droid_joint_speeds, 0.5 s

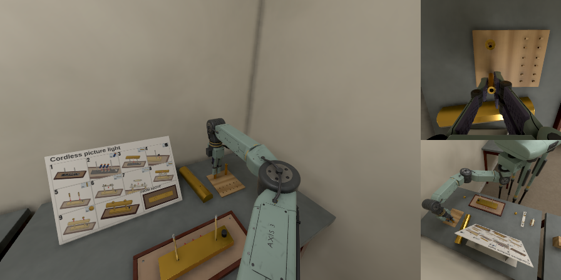R joints 30 104 -90 63 -77 96 93, 861 28 64, 0 0 -100, -86 -51 0, 11. Torso joints 614. Base. Camera 248 7 518, 91 7 -41, 8 -100 0

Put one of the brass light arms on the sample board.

[0.00, 0.09, 0.05, -0.03, 0.06, 0.09, -0.01, 0.94, 0.000, 0.000, 0.000, 0.000]
